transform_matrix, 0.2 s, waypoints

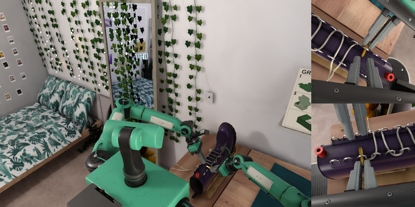R 554 -44 898, 0 74 -67, 100 0 0, 6. L 553 14 935, 0 -52 -85, -92 -34 21, 13. Base. Camera -308 -469 1903, 63 58 -51, 63 -77 -10
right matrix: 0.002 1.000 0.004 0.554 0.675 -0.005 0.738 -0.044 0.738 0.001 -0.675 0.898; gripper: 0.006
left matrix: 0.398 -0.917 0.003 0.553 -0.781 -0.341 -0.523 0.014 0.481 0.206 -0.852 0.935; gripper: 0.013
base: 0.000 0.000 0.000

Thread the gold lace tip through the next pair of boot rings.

right matrix: 0.003 1.000 0.006 0.554 0.674 -0.006 0.738 -0.044 0.738 0.002 -0.674 0.898; gripper: 0.000
left matrix: 0.200 -0.980 -0.003 0.553 -0.836 -0.169 -0.522 0.009 0.511 0.107 -0.853 0.928
